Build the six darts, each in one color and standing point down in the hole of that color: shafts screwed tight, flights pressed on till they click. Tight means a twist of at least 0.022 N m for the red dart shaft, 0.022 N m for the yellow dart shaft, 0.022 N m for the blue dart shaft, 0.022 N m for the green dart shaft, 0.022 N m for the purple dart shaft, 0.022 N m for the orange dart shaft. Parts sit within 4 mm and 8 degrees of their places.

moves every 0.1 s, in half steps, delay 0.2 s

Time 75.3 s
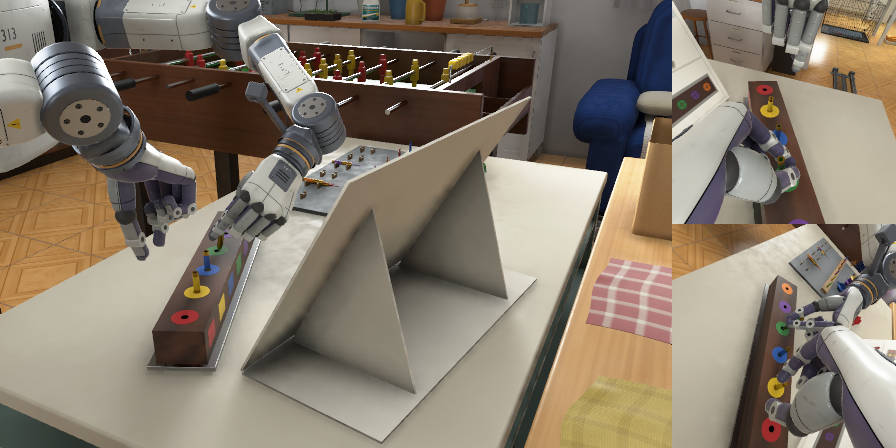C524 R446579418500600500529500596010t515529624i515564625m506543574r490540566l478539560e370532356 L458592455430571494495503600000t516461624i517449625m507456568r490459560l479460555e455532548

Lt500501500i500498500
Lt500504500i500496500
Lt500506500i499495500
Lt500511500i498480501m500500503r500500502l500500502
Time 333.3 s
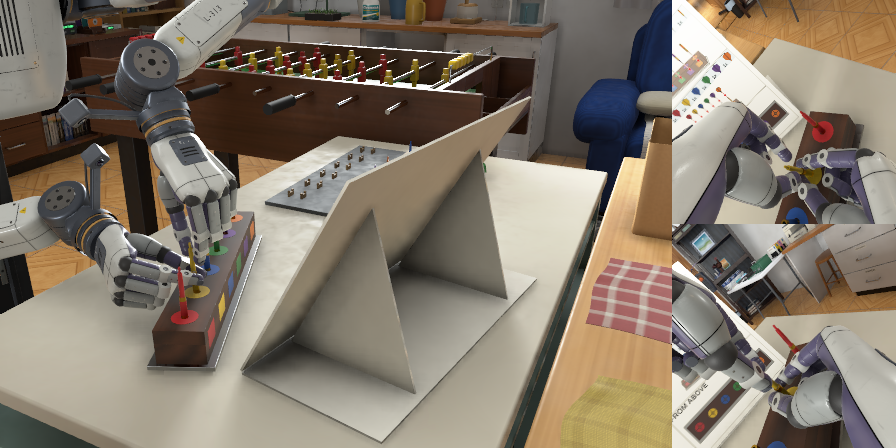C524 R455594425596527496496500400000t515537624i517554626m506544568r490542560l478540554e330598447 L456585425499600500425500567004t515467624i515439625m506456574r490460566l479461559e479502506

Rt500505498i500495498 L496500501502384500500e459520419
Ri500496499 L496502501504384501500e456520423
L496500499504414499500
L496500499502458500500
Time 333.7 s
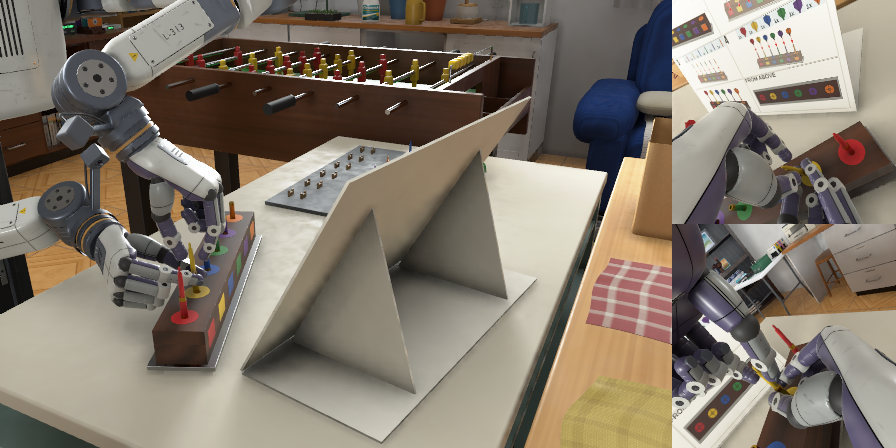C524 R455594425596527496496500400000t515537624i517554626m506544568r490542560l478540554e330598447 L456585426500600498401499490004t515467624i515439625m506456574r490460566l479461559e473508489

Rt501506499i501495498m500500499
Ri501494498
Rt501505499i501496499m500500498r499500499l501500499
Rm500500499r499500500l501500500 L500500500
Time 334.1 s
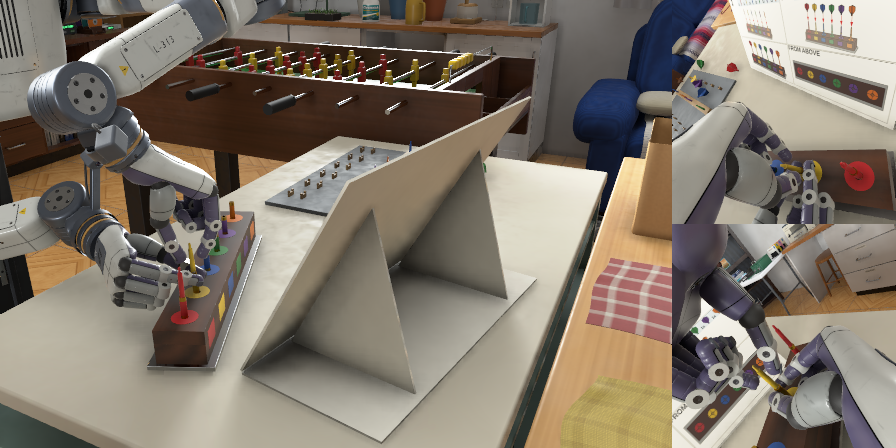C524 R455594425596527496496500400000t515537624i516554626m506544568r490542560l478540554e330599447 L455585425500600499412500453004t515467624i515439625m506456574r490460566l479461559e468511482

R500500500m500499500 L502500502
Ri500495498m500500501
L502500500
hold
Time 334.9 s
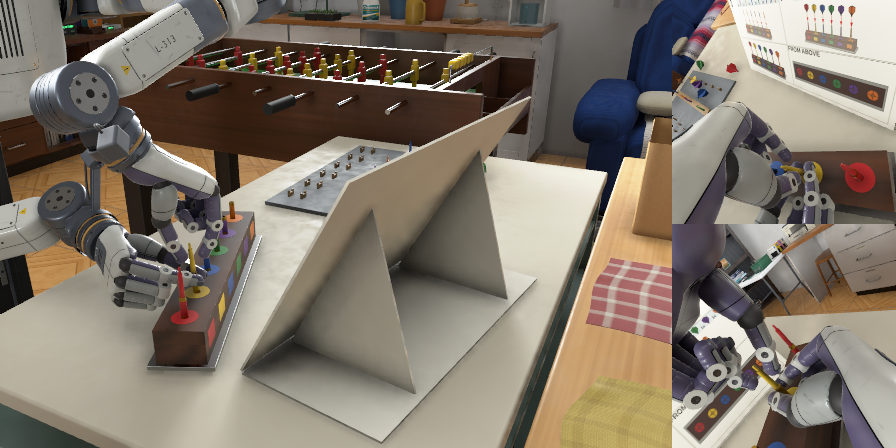C524 R455594425596527496496500400000t516538624i516554626m506544568r490542560l479540554e330599447 L456585425500600500412500453004t515467624i515439625m506456574r490460566l479461559e469511483

hold
hold
hold
Rt500502499i500498499
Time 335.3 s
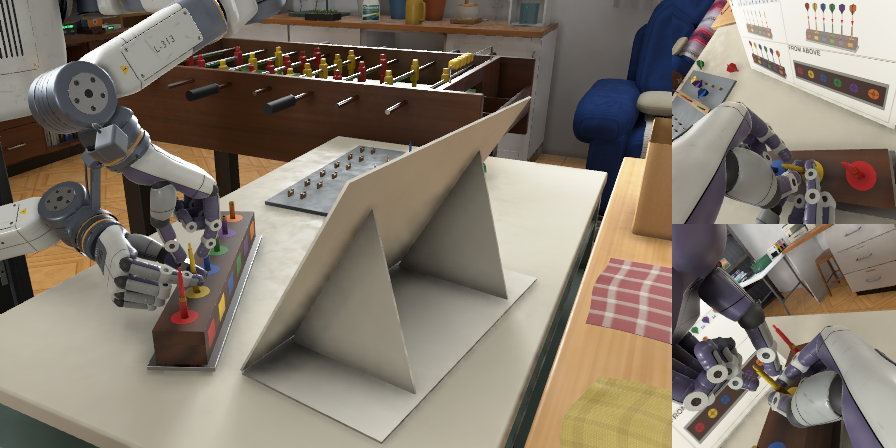C524 R456594425596527496496500400000t516538624i516554626m506544568r490542560l479540554e330599447 L455585426500600500412500453004t515467624i515439625m506456574r490460566l479461559e469511483

Rt500499500i500499500
Rt500498500i500502500
Rt500496500i499504500
Rt500492500i499510499m500500502r500500502l500500501
Rt500493500l500499502
Rt499497500i499506500m500500502r500500503l500498503
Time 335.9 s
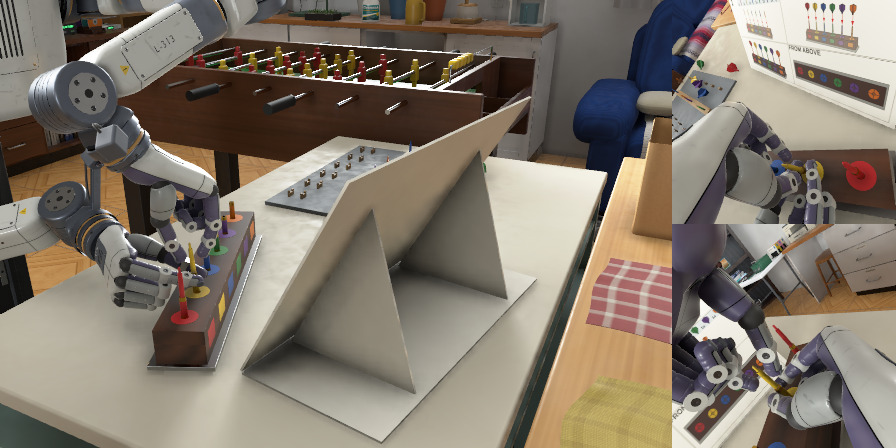C524 R455594425596527496496500400000t515535624i516555626m506544568r490542560l479540554e330599447 L455585426500600500412500453004t515467624i515439625m506456574r490460566l479461559e469511483

Rm500500502l501499503
Rt500501500m500500502r500500502
Rm500500502r500500502l501500502
Rm500500502
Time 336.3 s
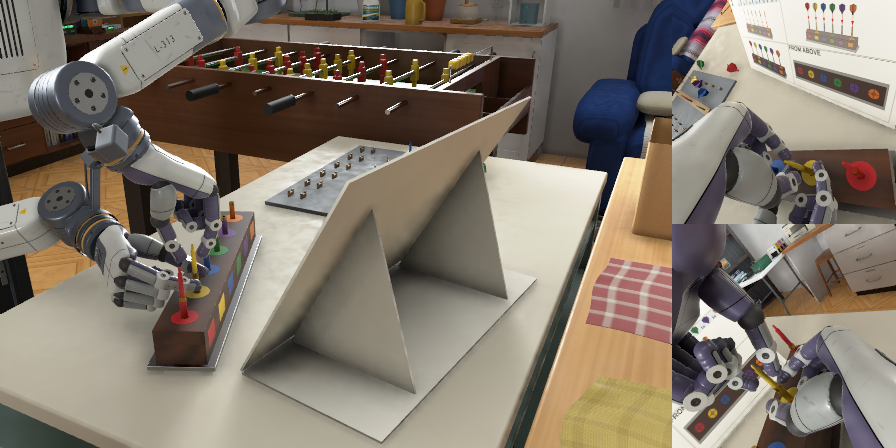C524 R455594425596527496496500400009t515530624i515564625m507544570r490541563l479539558e330599447 L455585426500600500412500453004t515467624i515439625m506456574r490460566l479461559e469511483

Rm500500502l500500501
Rr500499501
R498500498m500500502
R496500499
R494500499
Rr500500501
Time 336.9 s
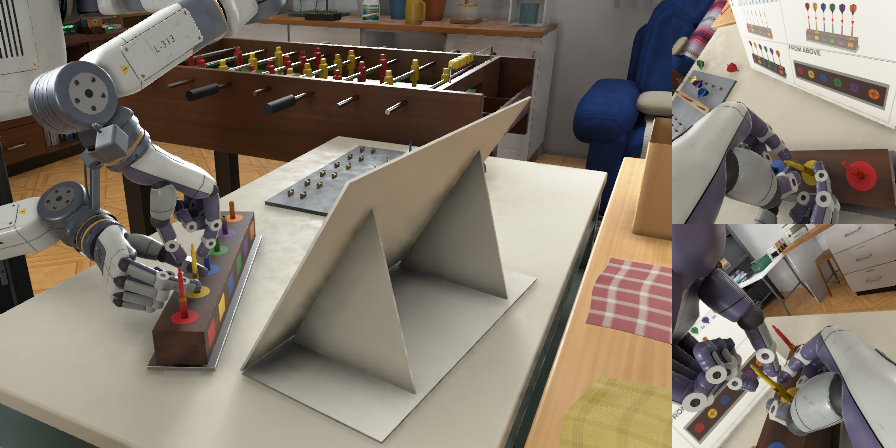C524 R455594425596527496496500400009t515530624i515564625m507544574r490541565l479539559e330599447 L455585426500600500412500453004t515467624i515439625m506456574r490460566l479461559e469511483

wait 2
Rt500505500i501495500
hold
Ri501494500
Rt500504500i501495500
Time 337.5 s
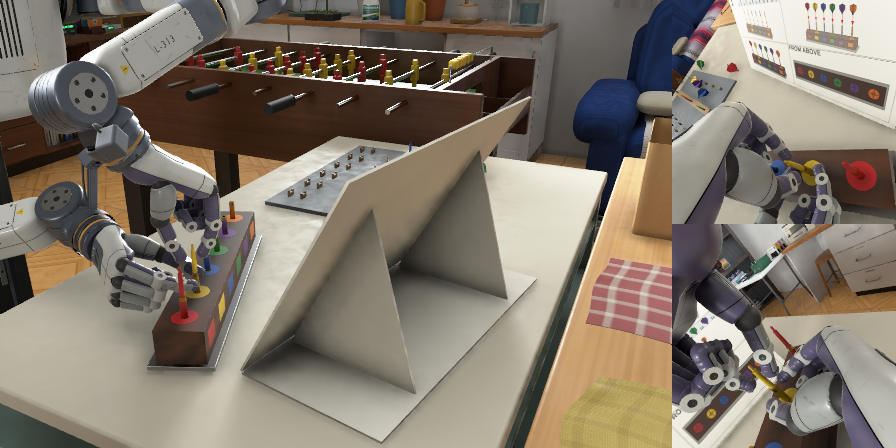C524 R455594425596527496496500400008t515531624i515563626m507544574r490541566l479539559e329599447 L455585426500600500412500453004t515467624i515439625m506456574r490460566l479461559e469511483

Rt500504500i500495500
Rt500504500i500495500
Rt500502499i500497499
Rt500506498i501493497m500500498r500500498l500501499
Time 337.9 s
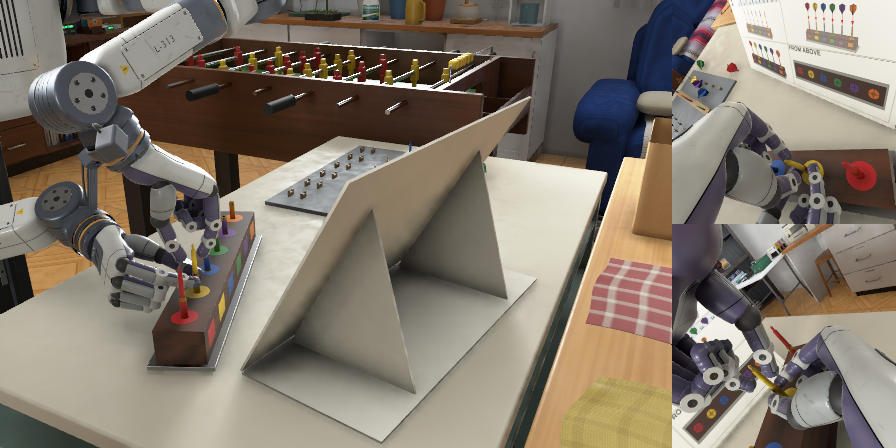C524 R455594425596527496496500400000t515536624i516557626m507544574r490541566l479539559e329599447 L455585426500600500412500453004t515467624i515439625m506456574r490460566l479461559e469511483

Rt501510496i502490495m500500497r500500497l501500497
hold
Rt501511497i502490497m500500497r500500497l501501497
Rt501510497m500500497r500500497l501500497
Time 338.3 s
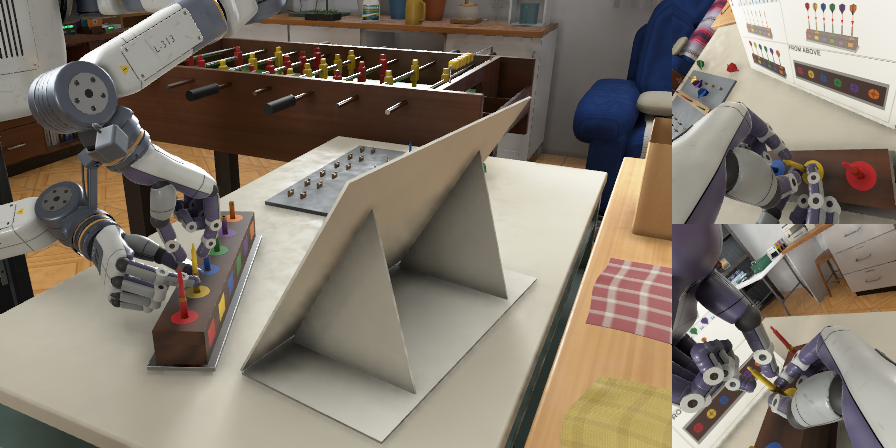C524 R455594425596527496496500400000t515536624i516555625m507544573r490541565l479539558e329599447 L455585426500600500412500453004t515467624i515439625m506456574r490460566l479461559e469511483

Rm500500497
Rm500500497r500500497l500500498
hold
Rm500500497r500501497l500501498
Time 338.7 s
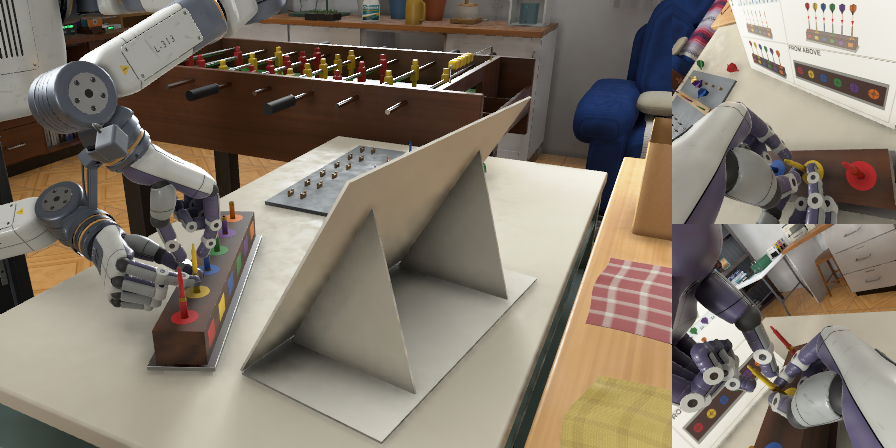C524 R455594425596527496496500400000t515537624i517555626m507544569r490540561l479539555e329599447 L455585426500600500412500453004t515467624i515439625m506456574r490460566l479461559e469511483

hold
Rm500500497r500501498l500501498 L502500498
L505500495
L505500495
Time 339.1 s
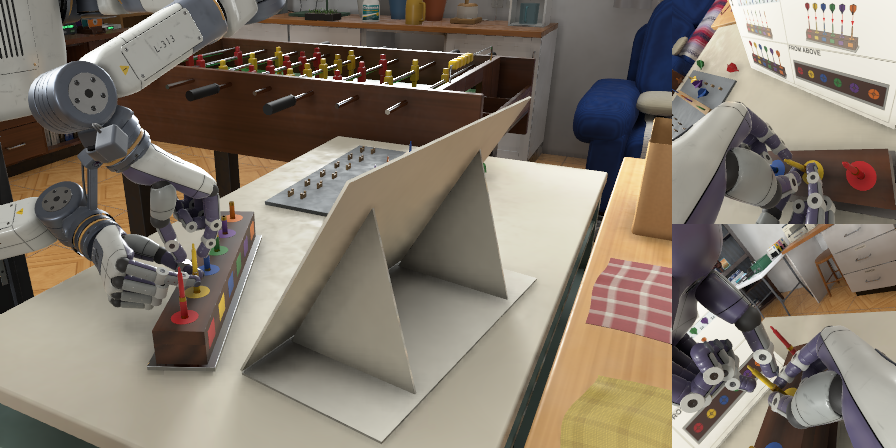C524 R455594425596527496496500400000t515537624i517555626m507544566r490541558l479540552e329599447 L455585426500600500412500453004t515467624i515439625m506456574r490460566l479461559e469511483

Rm500501498r500501499l500501499
hold
hold
Rr499501499 Lt500495500i500505500
hold
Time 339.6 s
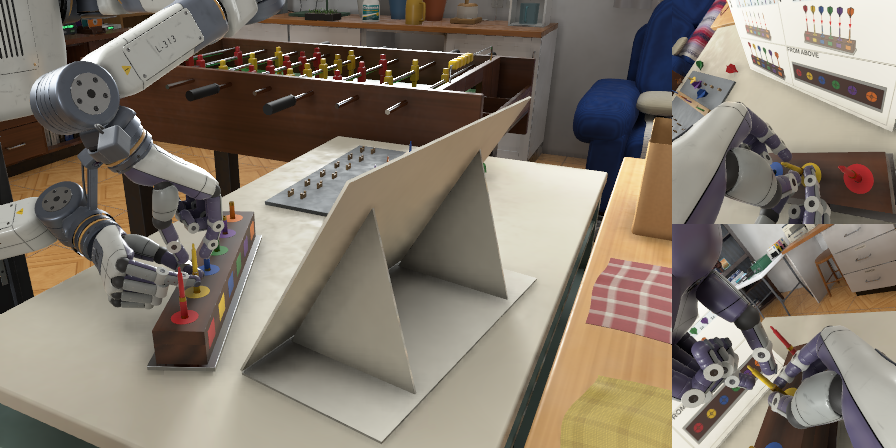C524 R455594425596527496496500400000t515537624i517555626m507545563r490542557l478542551e329599447 L456585425500600500412500453004t515467624i515439625m506456574r490460566l479461559e469511482

Lt500495500i501505500
Lt500495500i501505500
hold
Lt500497499i500504499m500500499
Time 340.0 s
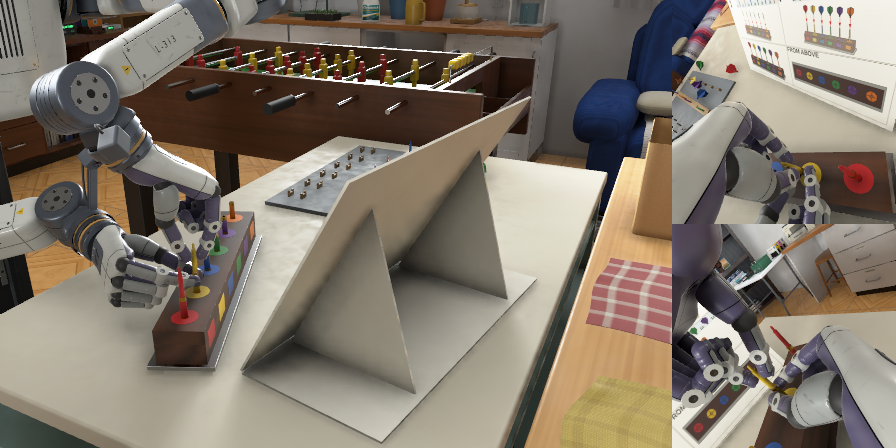C524 R455594425596527496496500400000t515537624i517555626m507545563r489543556l478542551e329599447 L456585425500600500412500453000t515463625i516444626m506456574r490460566l479461559e469511482

Lt501493497i501508496m500500497r500499498l500499498
Lt501490496i501510496r500500497l501500497
Lm500500497
Lt501489497i502510497m500500497r500500497l501500497
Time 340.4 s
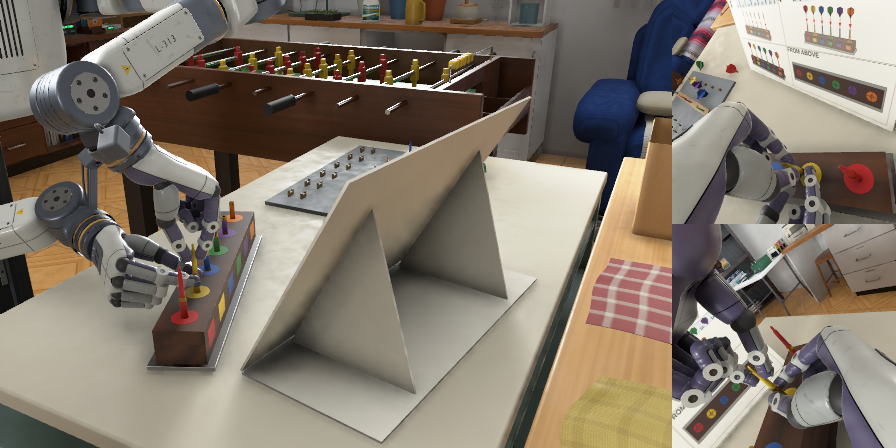C524 R455594425596527496496500400000t515537624i517555626m507545563r489543556l478542551e329599447 L456585425500600500412500453000t515462624i516445625m506456573r490460565l479461558e469511482

L502500500500524500500m500500497r500500497
L502500500500568500500m500500497l500500498
L502500502500602500500m500500497r500500497l500500498e532462555
L500500502500614500500
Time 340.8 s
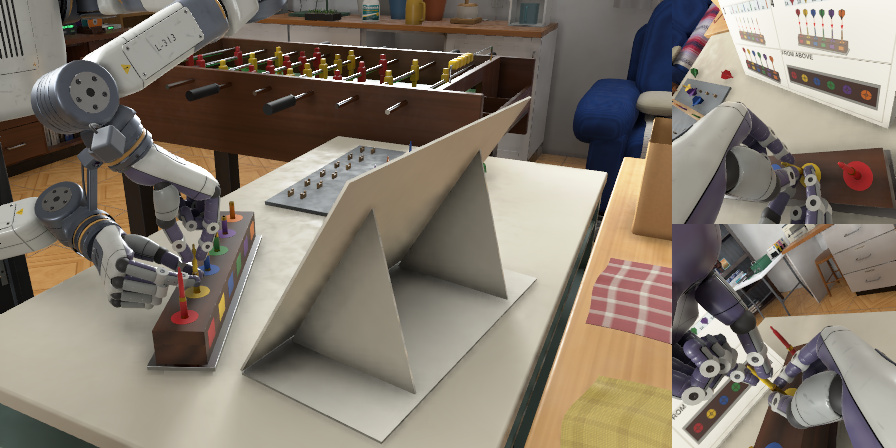C524 R455594425596527496496500400000t515537624i517555626m507545563r489543556l478542551e329599447 L456585425500600500407500464000t515461624i517445626m506456569r490460561l479461555e469510483

L500500500500616500500m500500497r500499497l500499498e537464580
L500502500500616502500
L502500500500616502500t502490496m500500497l500499498e532474594
L502500500498618500500m500499498r499499499
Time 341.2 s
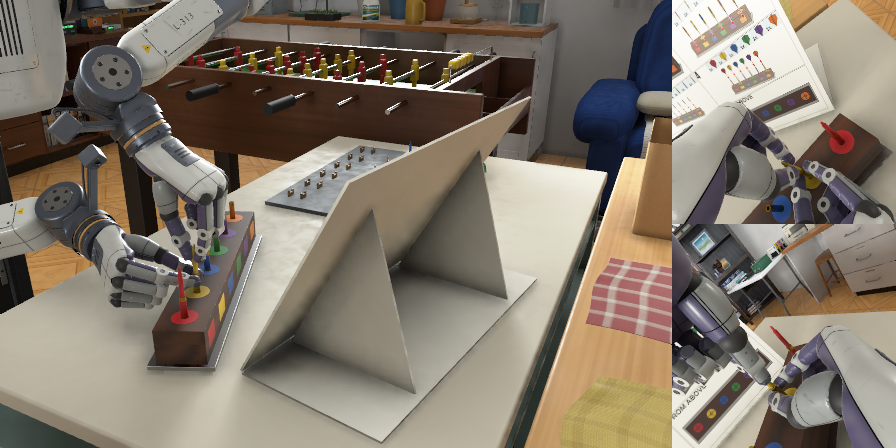C524 R455594425596527496496500400000t515537624i517555626m507545563r489543556l478542551e329598447 L456585425500600500409500542000t515461625i517445626m506456566r491460558l479460553e476503496

L500500500498610500500e515472571
L500502500498600502500
L500502500500588502500m500500499r500499499l500499499e487440505
L502500498498566502500
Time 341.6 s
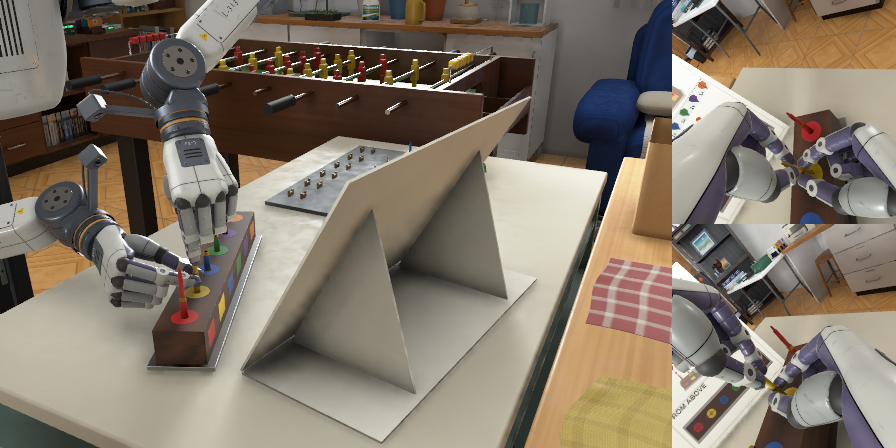C524 R455594425596527496496500400000t515537624i517555626m507545563r489543556l478542551e329598447 L456585425501600501468499595000t515461624i517445626m506455563r490459557l479459551e481498513

L502498498498542502500
L502500498498530500500e475454468
L504500499500526500500e491486488
L502500498500524500500e513526514
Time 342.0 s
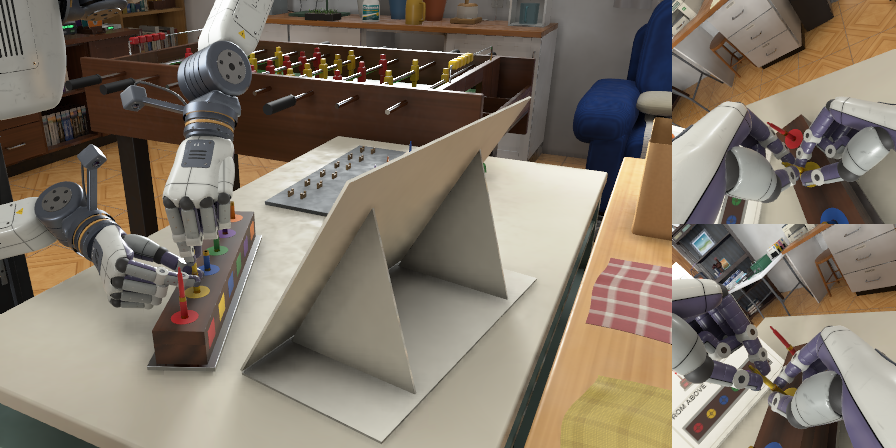C524 R454594425596527496496500400000t515537624i517555626m507545563r489543556l478542551e329598447 L456585425500600500510500599000t516461624i517445626m506455563r490458556l478458551e477486511

L500500498500526500500
R500500502 L500500500500528500500
L500500502500528500500
L500500500500530500500e518568529
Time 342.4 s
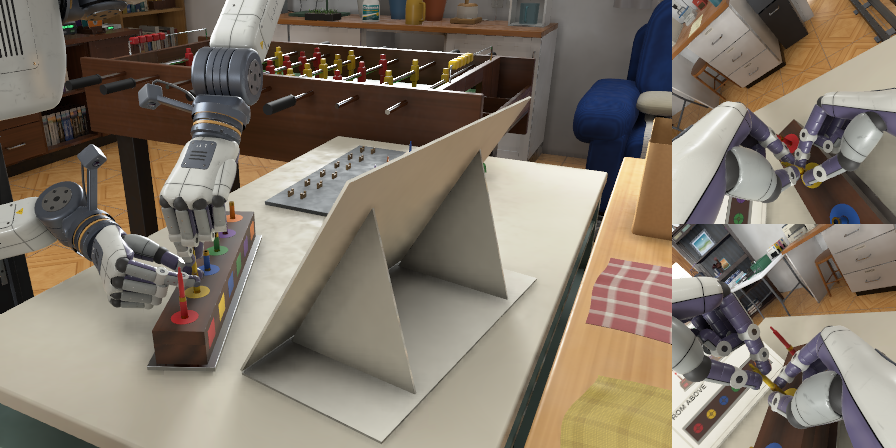C524 R455594425596527496496500400000t515537624i517555626m507545563r489543556l478542551e329598447 L456585424500600500528500596000t516461624i517445626m506455563r490458556l478458551e478489512

L500500500500546500500
L500500500500564500500
L502500500500578500500
L500502498500594500500e491556447
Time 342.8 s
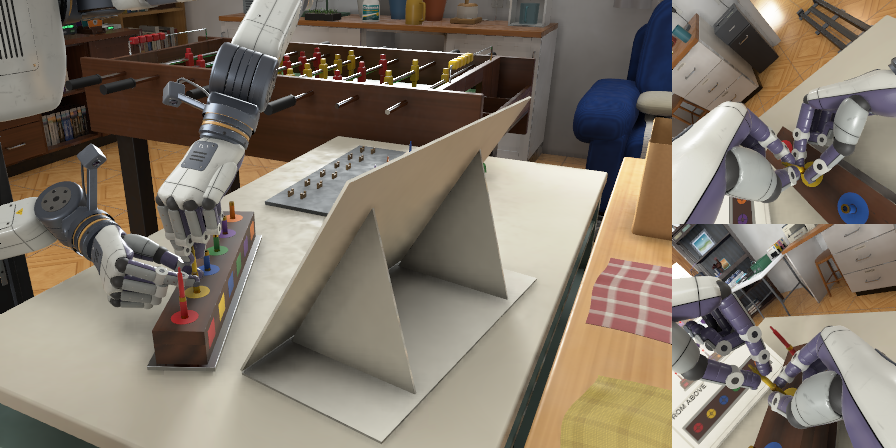C524 R454594425596527496496500400000t515537624i517555626m507545563r489543556l478542551e329599447 L456585425500600500548499588000t516461624i517446626m506455563r490458556l478458551e482504518

L498502498500608500500
L498500498500614500500e471528402
L498500498500616500500
L498500498500618500500e453504391
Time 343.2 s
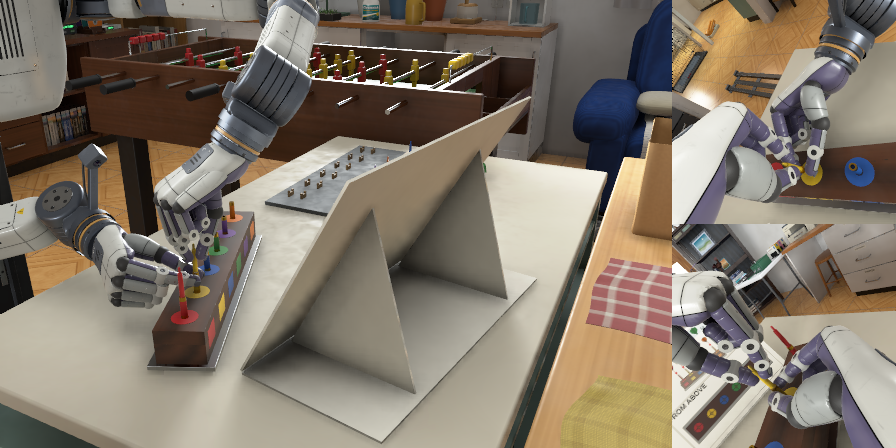C524 R455594425596527496496500400000t515537624i517555626m507545563r489543556l478542551e329599447 L456585425500600500595500532000t516461624i517445626m506455563r490458556l478458551e481517510

L498502500502616498500
L500500500501618496500e446488407
L500500500501616496500
Rt502509497i501489496 L500500500501616496500e456482438
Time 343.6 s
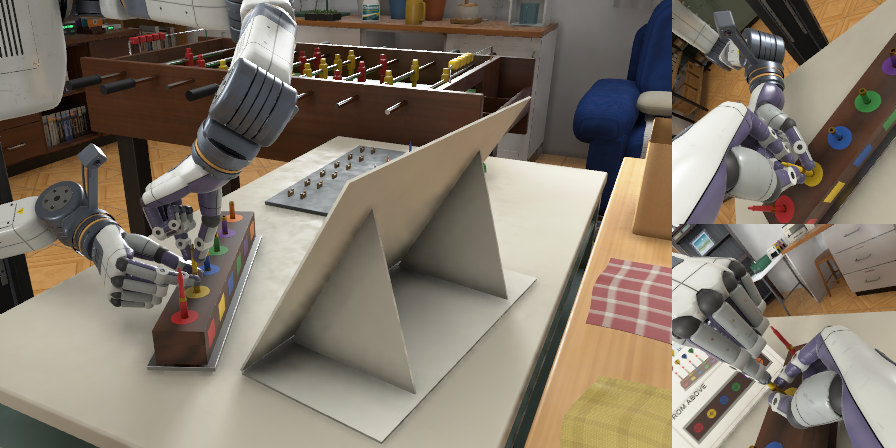C524 R454594425596527496496500400000t515537624i517555626m507545563r489543556l478542551e329598447 L456585425499600499587501451000t516461624i517446626m506455563r490458556l478458551e473519489

Re500502498 L502500500501610496500
L502498500502572498500
L502498500502530498500
hold
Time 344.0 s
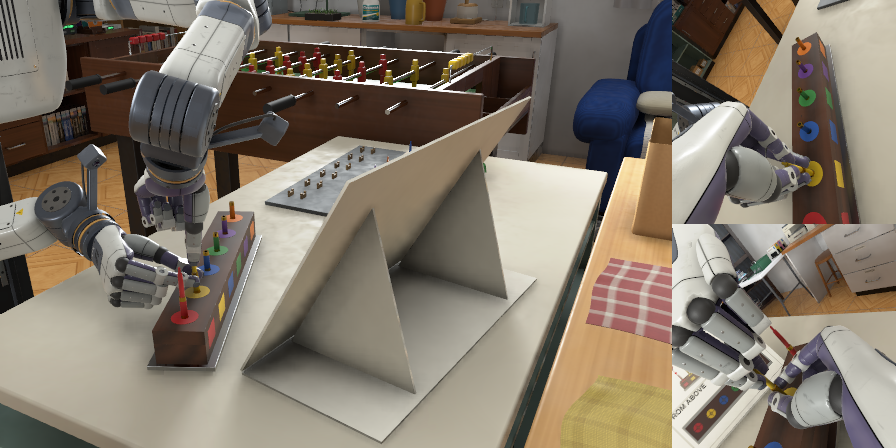C524 R454594425596527496496500400000t516537624i516555626m507545563r489543556l478542551e329600447 L456585425499600500527500404000t516461624i517445626m506455563r490458556l478458551e464516477

L504500499
Lt500493498i501508497r500499500
Lt500498499i500503499
Lt500501500i500499500r500501500
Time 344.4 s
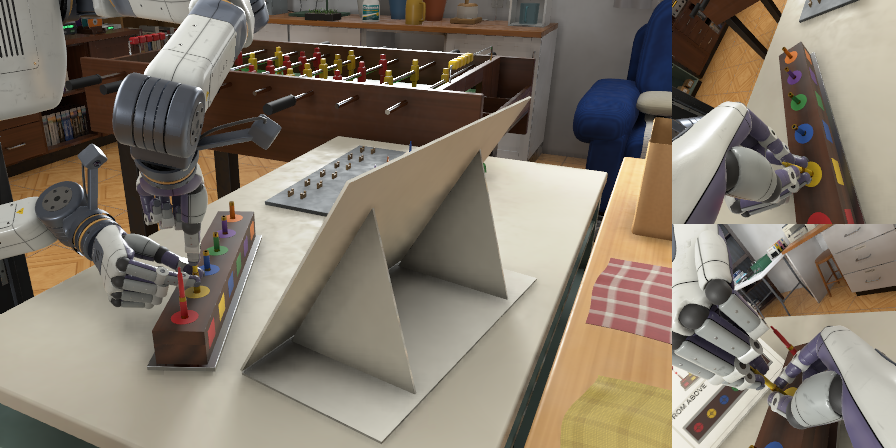C524 R455594425596527496496500400000t516537624i516555626m507545563r489543556l478542551e329598447 L456585425499600500522500403000t516461624i517445626m506455563r490458556l478458551e463515476

Lt500503500i500497500r500501500
Lt500504500i500495500
hold
Lt500502500i499496500m500500502r500500501l500501501
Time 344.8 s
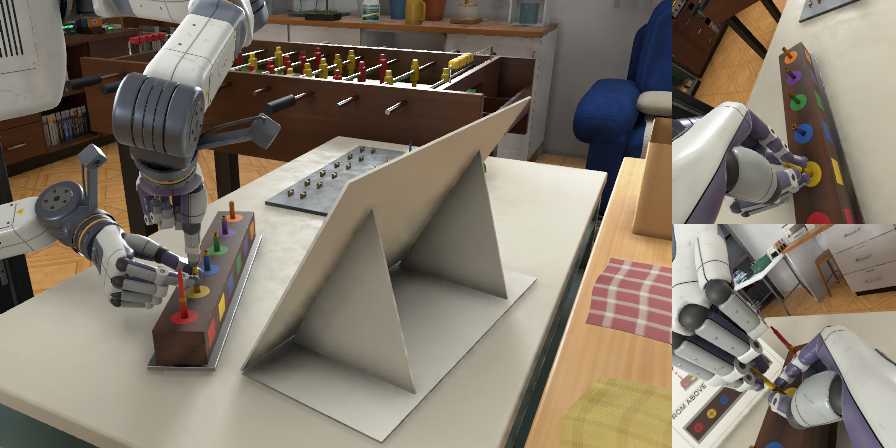C524 R455594425596527496496500400000t516537624i516555626m507545563r489543556l478542551e329598447 L456585425500600500522500403000t516463624i517443626m506455563r490458556l478458550e463515476

Li499498500r500502503l500501503
L500500500500494500500t499501500m500501507r500501506l500502506
L500500500500454500500m500501504r500501504
L500500500500412500500m500501507r500500503l500501503
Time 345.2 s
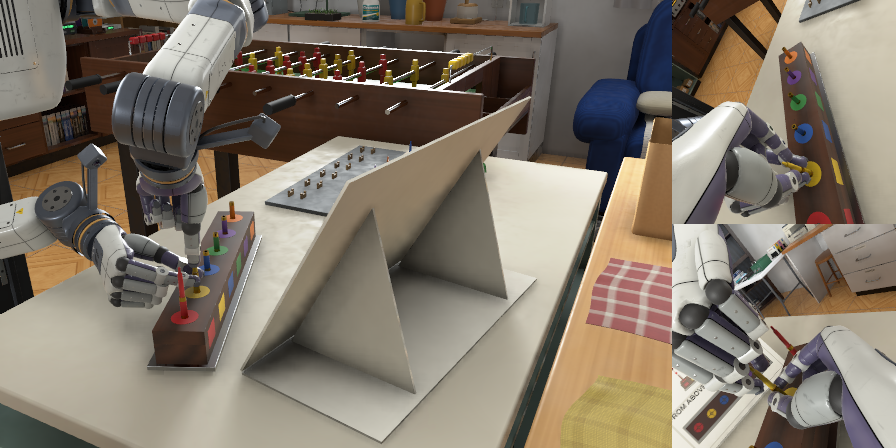C524 R455594425596527496496500400000t516537624i516555626m507545563r489543556l478542551e329598447 L456585425500600500523500403004t516466624i516439626m506455564r490459558l478459552e463515476

L502502500500388500500m500500505r500500502l501500502e536520546
Re500500500 L502502500500384500500m500500505
L502498500500382500500r500500502l501500502
L500496500498384500500r500500502l500500502
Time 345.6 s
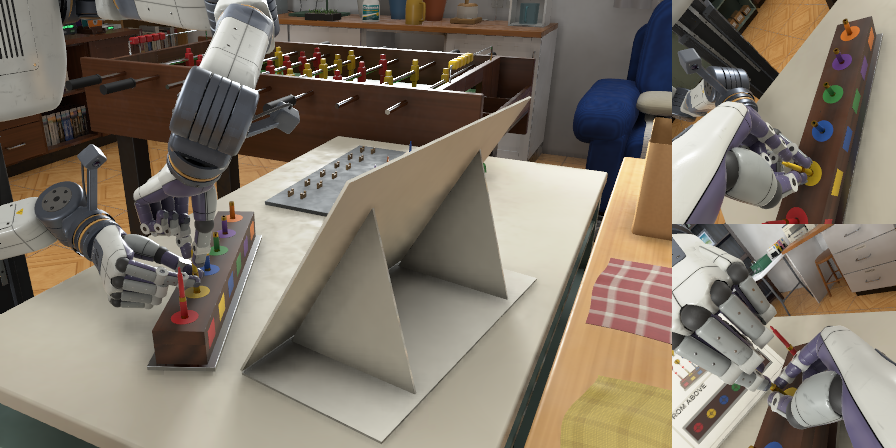C524 R455594425596527496496500400000t516537624i516555626m507545563r489543556l478542551e329599447 L456586425500600500575500433004t515467624i516439626m506457572r490460562l478461557e467518481

L500500502498384500500m500500501r500500502e551500606
L502500500498384500500r500500502
L502500500498384500500e535478599
L500500500498386500500
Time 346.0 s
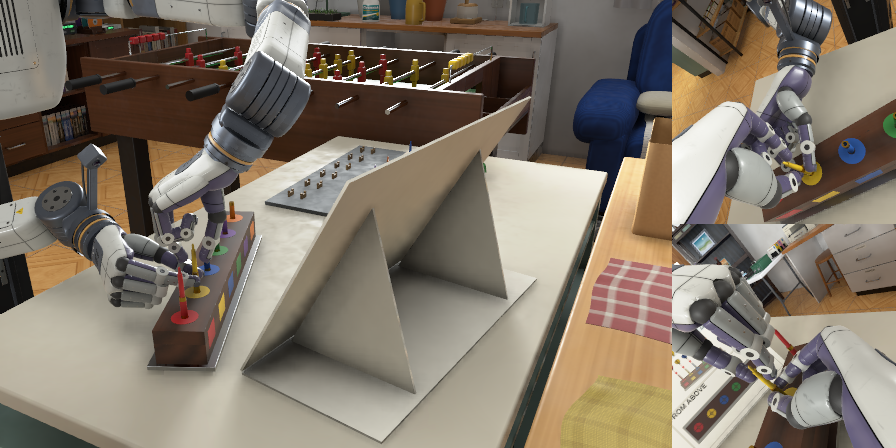C524 R455594425596527496496500400000t516537624i516555626m507545563r489543556l478542551e329598447 L456585425501600501599499510004t515467624i516439626m506457574r490460565l478461559e477519499

Re502502500 L498498502498398500500e517452572
L498498502496414501500
L500500500498424500500e497422517
Rt500509497 L498500498498440500500e491418494
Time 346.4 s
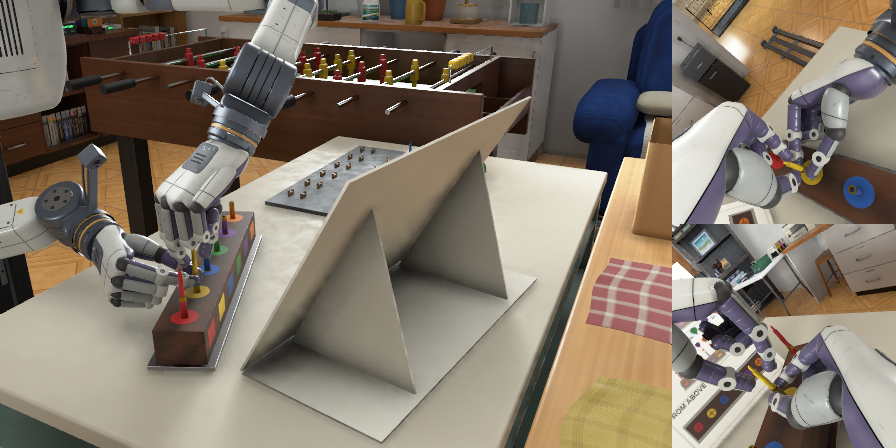C524 R455594425596527496496500400000t516537624i516555626m507545563r489543556l478542551e329598447 L457585425500600501565499576004t515467624i516439626m506457574r490460566l478461559e483513516

L498498500498458500500e483420479
L498500500500468500500
L502500502500468500500
L500500502500468500500e472436465
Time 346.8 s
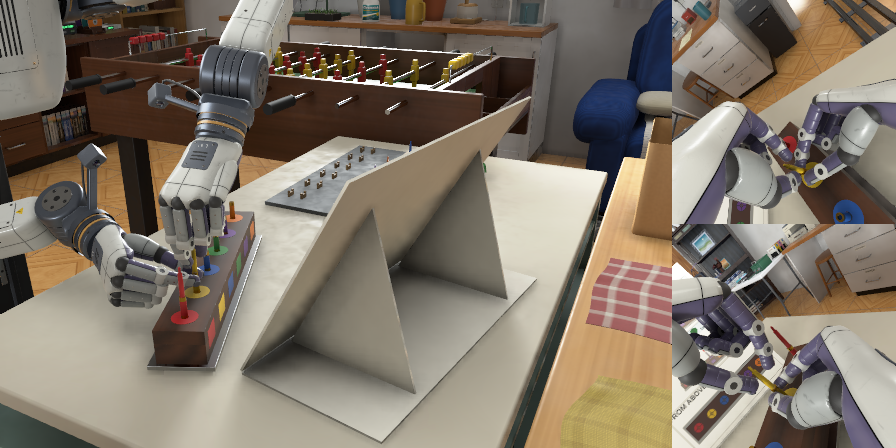C524 R454594425596527496496500400000t515537624i516555626m507545563r489543556l478542551e329598447 L457585425500600500531500595004t515467624i516439626m506457574r490460566l478461559e481497516

L498500502500468500500
L498500500500468502500
L500502500500454502500e530572539
L502502500502430500500
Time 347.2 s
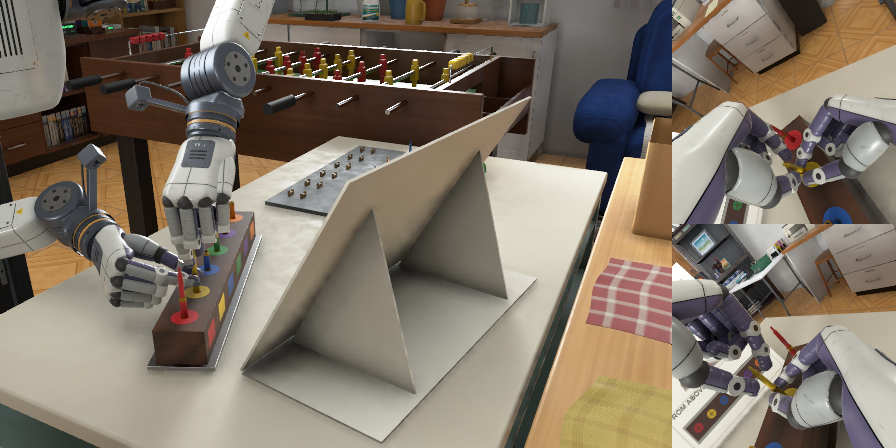C524 R454594425596527496496500400000t515537624i516555626m507545563r489543556l478542551e329598447 L456585425500600500510500600004t515467624i516439626m506457574r490460566l478461559e476485510

L504498501500414498500
L502496498498400498500
L500498498500390498500e489534435
L498500498500386500500
